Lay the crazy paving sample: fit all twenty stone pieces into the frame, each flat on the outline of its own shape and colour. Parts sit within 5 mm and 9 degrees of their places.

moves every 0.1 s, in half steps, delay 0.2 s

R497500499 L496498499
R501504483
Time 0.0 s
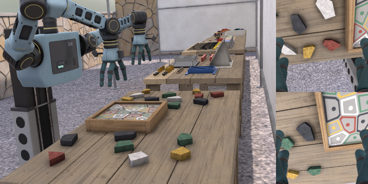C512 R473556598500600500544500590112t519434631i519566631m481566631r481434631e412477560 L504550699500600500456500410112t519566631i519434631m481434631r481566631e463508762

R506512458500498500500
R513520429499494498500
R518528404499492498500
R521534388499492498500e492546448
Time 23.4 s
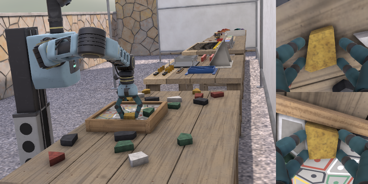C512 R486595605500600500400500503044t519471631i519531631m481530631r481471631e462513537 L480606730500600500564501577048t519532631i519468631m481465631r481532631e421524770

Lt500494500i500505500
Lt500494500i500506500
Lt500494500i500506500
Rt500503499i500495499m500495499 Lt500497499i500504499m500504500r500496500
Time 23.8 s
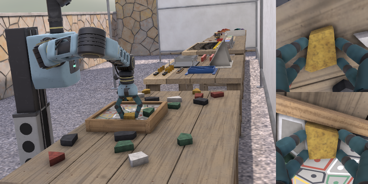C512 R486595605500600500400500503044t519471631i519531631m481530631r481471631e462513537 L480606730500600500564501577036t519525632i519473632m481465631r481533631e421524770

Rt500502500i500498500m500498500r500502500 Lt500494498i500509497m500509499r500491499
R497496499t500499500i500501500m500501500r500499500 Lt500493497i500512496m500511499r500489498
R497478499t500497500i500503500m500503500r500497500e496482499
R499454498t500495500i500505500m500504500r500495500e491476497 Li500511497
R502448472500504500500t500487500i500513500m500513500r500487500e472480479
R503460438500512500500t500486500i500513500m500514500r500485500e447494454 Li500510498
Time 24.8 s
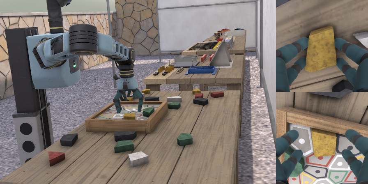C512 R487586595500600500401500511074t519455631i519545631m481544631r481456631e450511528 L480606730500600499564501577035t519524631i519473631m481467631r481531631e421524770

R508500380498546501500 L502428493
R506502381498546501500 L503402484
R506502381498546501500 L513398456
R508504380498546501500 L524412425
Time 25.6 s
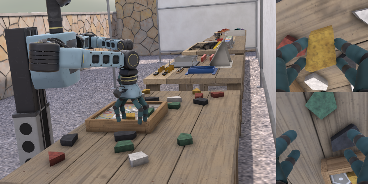C512 R490587555499600501419499558076t519454631i519546631m481546631r481454631e424522516 L485585717500600500564500577035t519524631i519473631m481466631r481531631e433526769

R506512381497546499500 L509498358e634522434
R506514382498546501500 L500498357499498498500
R506522387498544501500 L490498358499498498500
R508530393498542501500 L483498361497496499500
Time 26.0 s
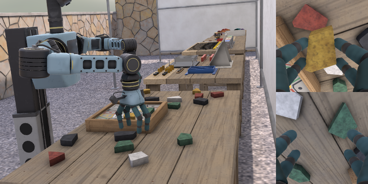C512 R492588535500600501437499578076t519454631i519546631m481546631r481454631e418524515 L489584693499600501563500578035t519524631i519473631m481466631r481531631e456530759

R505542417497532499500 L471500362
R502552447497520499500 L459500364
R498544475 L447500368497498499500
R499526490 L438500373
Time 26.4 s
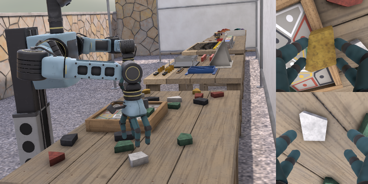C512 R493594518499600501456499590076t519454631i519546631m481546631r481454631e418525515 L486584669500600501561499579035t519524631i519473631m481466631r481531631e473533742

L429500378498496501500t500495499i500511497
L422502382e542506369
L418502390e531504373
L418504400497498499500e518508381
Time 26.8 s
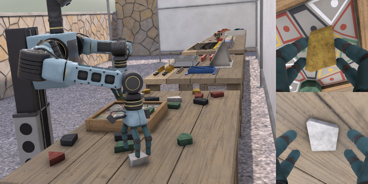C512 R493599516500600500458499591076t519454631i519546631m481546631r481454631e419525515 L476584648500600501560499580035t519524631i519473631m481466631r481531631e483536720

R497498503 L428506420e508512401
L444510442e501510426
L464510465
hold
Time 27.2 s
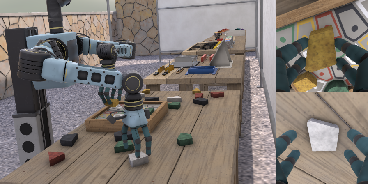C512 R493599516500600500458500591076t519454631i519546631m481546631r481454631e419525515 L463585631501600501559499581035t519525631i519474631m481467631r481531631e485537702

hold
hold
hold
hold
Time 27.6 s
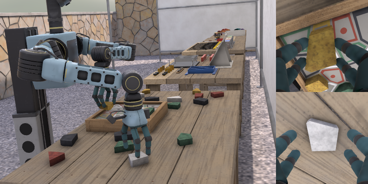C512 R493599516500600500458500591076t519454631i519546631m481546631r481454631e419525515 L460586628500600500559500581035t519525631i519474631m481467631r481531631e485537700

hold
R497496505 L497498505
hold
hold
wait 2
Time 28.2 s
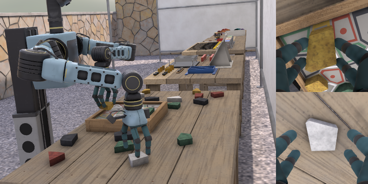C512 R493599516500600500458500591076t519454631i519546631m481546631r481454631e419525515 L460586628500600500559500581035t519525631i519474631m481467631r481531631e485537700

R499526503t500505500i500496500m500495500r500505500 L497506503500498500500i500510498r500492499
R499550503 L495514504498496501500
R499552503t500505500m500495500 L497530503t500496499i500508498m500508499r500493499
R499532503t500505500i500496500m500495500r500505500 L497540503m500507499r500493499
Rt500505500i500496500m500495500r500505500 L497540503r500494499
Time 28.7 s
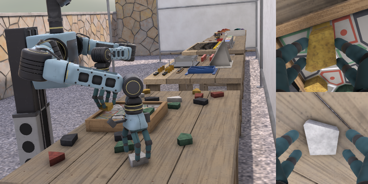C512 R493605516500600500458499591068t519459631i519543631m481542631r481458631e421525516 L460589629500600500558500582035t519525631i519474631m481467631r481531631e485538701

Rt500505500i500496500m500495500r500505500 L497530503i500507499
R496498501t500505500i500496500m500495500r500505500 L498518501m500506499
Rt500505500i500496500m500495500r500505500
Rt500505500i500495500m500495500r500505500
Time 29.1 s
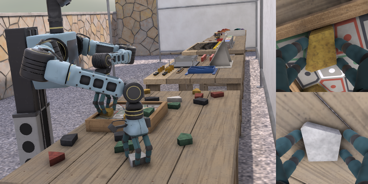C512 R493607517500600500458500591059t519464631i519539631m481537631r481463631e421525516 L459595629500600500557500582035t519525631i519473631m481467631r481532631e484541701

Rt500505500i500495500m500495500r500505500 L499498503
Rt500499500i500495500m500495500r500505500
Ri500500499m500501500r500505500
Rm500501500r500505500 Lt500498500i500504499m500503500r500497500
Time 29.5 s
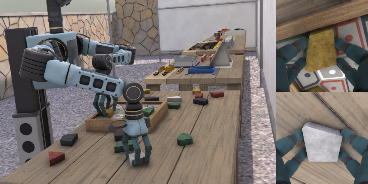C512 R493607516500600500458500591053t519467631i519536632m481533631r481468631e421525516 L460595629500600499557500582035t519525631i519473631m481466631r481532631e484541701

Rt500504499i500496499m500496499r500504499 Lt500501500i500500499m500501500r500499500
Rt500508499i500490499m500489498r500509498 L499482503t500502500i500498500m500498500r500502500
Rt500508499i500488499m500487498r500510498 L499456503t500504500i500496500m500496500r500504500
R499486503r500510498 L507446521500498500500t500513500i500487500m500489500r500511500
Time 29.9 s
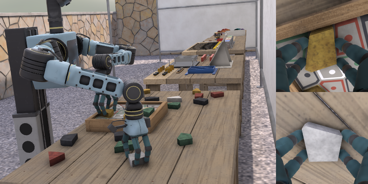C512 R493607516500600500458500591052t519468631i519536631m481533631r481470631e421525516 L460594629500600499557500582038t519526631i519472631m481466631r481533631e484541701

R497464503 L524456555500496500500i500489500m500492500r500508500
R498434507m500489498 L544474591500488500500t500509500m500497500r500504500
R498406513500498500500 L555488613500482500500m500502500
R497396530500486500500 L556496623500476500500m500503500r500499500
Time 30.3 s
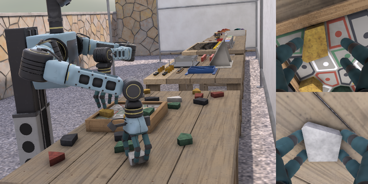C512 R493602516500600500458500591051t519468631i519535631m481532631r481470631e420525515 L463587635500600499555501583060t519538631i519462631m481458631r481540631e485538709

R494402552500466500500 L557498625502474499500
R489426577500446500500 L555500625503472501500
R487452597500432500500 L553500626503472501500
R485476610500424500500 L552500628502472499500
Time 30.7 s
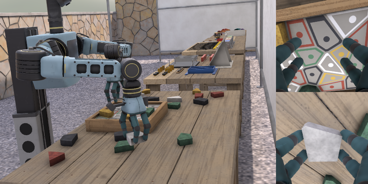C512 R493587524500600500445500583051t519468631i519535631m481532631r481470631e417525515 L473586655500600499543501590062t519539631i519461631m481460631r481540631e478536732

R485490616500420500500 L550500629502472499500
R483496617501420502500 L548500630502472499500
R483498617501420502500 L548500630502472499500
R480498616501420502500 L546500630502472499500
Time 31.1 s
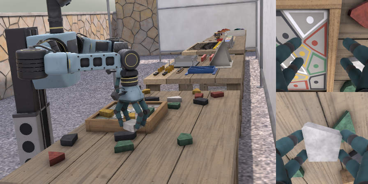C512 R491584542500600499414501551051t519468631i519535631m481532631r481470631e419524515 L482586677500600499528501596062t519539631i519461631m481460631r481540631e464534751

R480498616502420499500 L544500631502474499500
R478498616502420499500e555480514 L540500632502474499500
R478498616502420499500e562476516 L540500630502472499500
R478498616502420499500 L538500631502472499500
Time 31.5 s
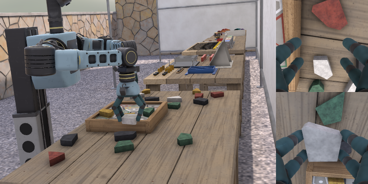C512 R488584561500600499400500507051t519468631i519535631m481532631r481470631e426522516 L490586698500600499513501599062t519539631i519461631m481460631r481540631e448530763

R478498614501420502500 L538500631502472499500
R476498615503420501500 L534500632502474499500
R473500614503420501500 L532500633502472499500
R473500614502420499500 L530502633502472499500
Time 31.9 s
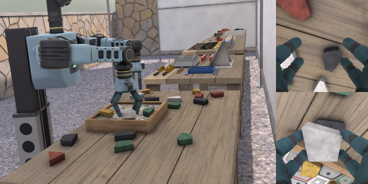C512 R485584580500600499408500462051t519468631i519535631m481532631r481470631e439517521 L497586720500600499497501600062t519539631i519461631m481460631r481540631e437527768

R473500614502422499500e590474559 L530502631502472499500
R473500614502422499500 L528504632502474499500
R472502614503420501500 L525506631502474499500
R471504612503422501500 L523510631502472499500
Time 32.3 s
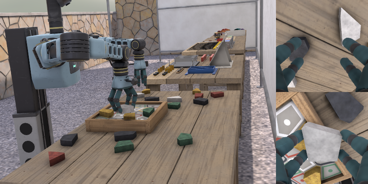C512 R481584599500600499434500425051t519468631i519535631m481532631r481470631e454513530 L502587743500600499481501598062t519539631i519461631m481460631r481540631e431525769

R468506611503426501500 L521514632502472499500
R472508597502442499500 L520522628502474499500
R476514577502462499500 L518530620502474499500
R484516549 L512540597502480499500
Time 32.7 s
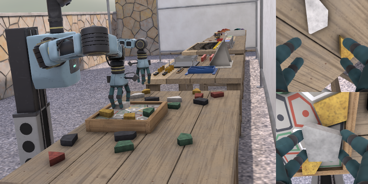C512 R476585618500600499472499404051t519468631i519535631m481532631r481470631e467512544 L506589765500600499466501594062t519539631i519461631m481460631r481540631e430526769

R491510524 L507550561502486499500
R496504508 L503546528
L501530508
hold
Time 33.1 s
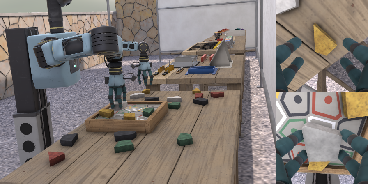C512 R474587624500600500479500402051t519468631i519535631m481532631r481470631e471513550 L508597779499600499457501590062t519539631i519461631m481460631r481540631e434528769

R497498499
hold
hold
hold
hold
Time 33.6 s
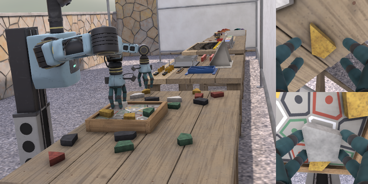C512 R474587624500600500479500402051t519468631i519535631m481532631r481470631e471513550 L508599779500600500457500590062t519539631i519461631m481460631r481540631e434528768

R499500496 L499498496
R498500494 L498496494
hold
hold
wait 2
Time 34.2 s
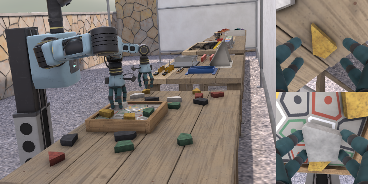C512 R474587624500600500479500402051t519468631i519535631m481532631r481470631e471513549 L508598778500600500457500590062t519539631i519461631m481460631r481540631e434528768

R499504498500496500500m500490498r500509498 L497528499t500495500i500505500m500505500r500495500
R499514498499494498500t500506500i500491499m500491499r500508499 L497552497500502500500
R499530498t500505500m500492499r500507499 L497554497t500495500i500505500m500505500r500495500
R500542500i500492499 L497534499t500495500i500505500m500505500r500495500
R499540498t500505499m500493499r500507499 L497512499t500495500i500505500m500505500r500495500
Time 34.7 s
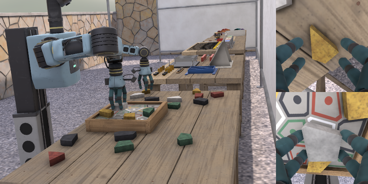C512 R475590624501600500481500402051t519468631i519535631m481532631r481470631e472514550 L508605778499600500457500590053t519534631i519465631m481464631r481536631e435530768

R497530499i500493499 Lt500495500i500505500m500505500r500495500
R497518497 Lt500495500i500505500m500505500r500495500
Lt500495500i500505500m500505500r500495500
Lt500495500i500505500m500505500r500495500
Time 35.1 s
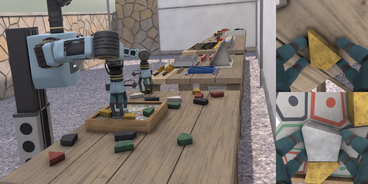C512 R475596624501600500482500402051t519468631i519535631m481532631r481470631e473517551 L508607778500600500457500591043t519529631i519470631m481470631r481531631e435530768

R497498499 Lt500495500i500505500m500505500r500494500
Lt500495500i500505500m500505500r500494500
Lt500495500i500502500m500505500r500499500
Lt500495500i500500499m500501500
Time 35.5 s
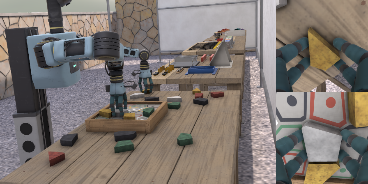C512 R475596624501600500482500402051t519468631i519535631m481532631r481470631e473518551 L508607778500600500457500590032t519523631i519474631m481474631r481526632e435530768

Lt500495500m500500499
Lt500495500m500499500
Rt500504499 Lt500495500
Lt500495500i500499500
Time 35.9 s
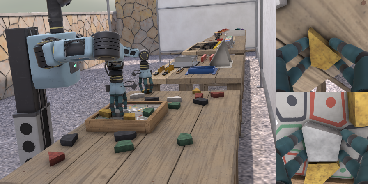C512 R475596624501600500482500402052t519468631i519535631m481532631r481470631e473518551 L508607778500600500457500590026t519516631i519474631m481474631r481527632e435530768

Rt500502500i500496500m500497500r500503500 Lt500499499i500501500m500502499r500497499
Rt500501500i500501500m500501500r500501500 Lt500497498i500506499m500507498r500492498
R497482499t500498500i500502500m500502500r500498500 Lt500496498i500511498m500511497r500490497
R497454499t500496500i500504500m500504500r500496500 Li500508498m500508498r500492498
R512434484t500489500i500510500m500510500r500486500 Li500507499
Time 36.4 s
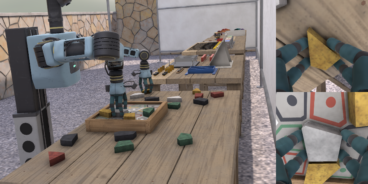C512 R475596624501600500482500402054t519467631i519537631m481534631r481469631e473517551 L508607778500600500457500590023t519514630i519475631m481475631r481525631e435530768

R537432457t500484500i500517500m500517500r500481500 Lt500497499m500506499
R563446427500504500500i500512500m500514500
R581468407501508502500i500506500
R590486395500510500500
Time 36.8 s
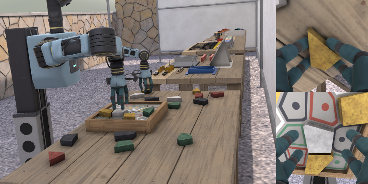C512 R480585618501600500481500402081t519452631i519549631m481547631r481454632e468513544 L508607778500600500457500590022t519514630i519475631m481476631r481525631e435530768

R596496394498512501500e457504451
R595500392498512501500e462504460
R594502392498512501500
R595502392499512498500 L497486499
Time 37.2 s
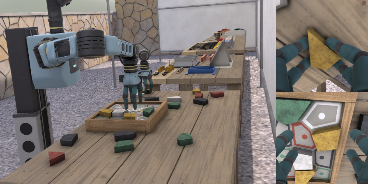C512 R495583601500600500475500403085t519450631i519550631m481550631r481450631e460514535 L508607778500600500457500590022t519514630i519475631m481476631r481525631e435530768

R595506392499514498500 L497464499
R595508392499514498500 L498434494
R595510392497514499500 L496406489
R594514392497512499500 L494394468502490499500
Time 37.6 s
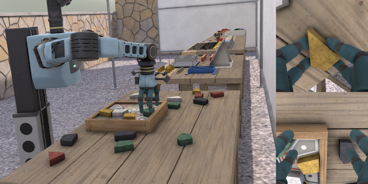C512 R512584584499600501468501405085t519450631i519550631m481550631r481450631e456516531 L508602778500600500457500590022t519514630i519475631m481476631r481525631e434529768

R594520392497512499500 L487400441502474499500i500509498m500508498r500492498
R591532397499512498500 L482424411500456500500t500496499i500510497m500509498r500491498
R586544403499512496500 L479452387500444500500m500510498r500490498
R570556423497510497500 L474476374498438501500
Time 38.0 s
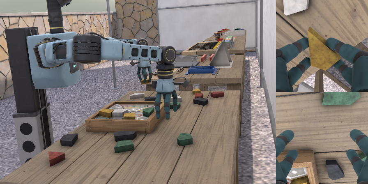C512 R528587566499600501461500408085t519450631i519550631m481550631r481450631e459519534 L507586770500600501447500585022t519514630i519475631m481476631r481525631e430525769

R545564450497508497500 L474492368498436501500
R521556474 L472498368498436501500r500489497
R505536490 L472498368498434501500
R499516498 L472498368498434501500
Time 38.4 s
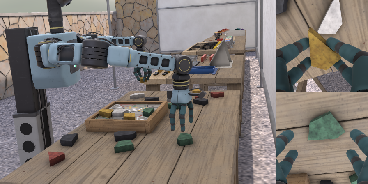C512 R537596556499600501456500410085t519450631i519550631m481550631r481450631e464524538 L503584749500600501421500561022t519514631i519476631m481477631r481525631e429525770

L474498366498434501500
L474500368500436500500
L474500368500436500500e562516482
L474500368497436499500
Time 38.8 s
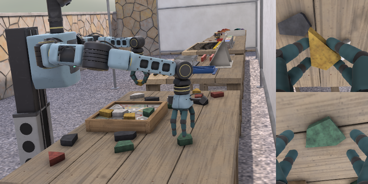C512 R537599555500600500456500410085t519450631i519550631m481550631r481450631e464525539 L499584727500600501404500527022t519514631i519476631m481477631r481525631e435527768

L474498368497434499500
L474498368497434499500
L474498368498436501500
L474500368500436500500
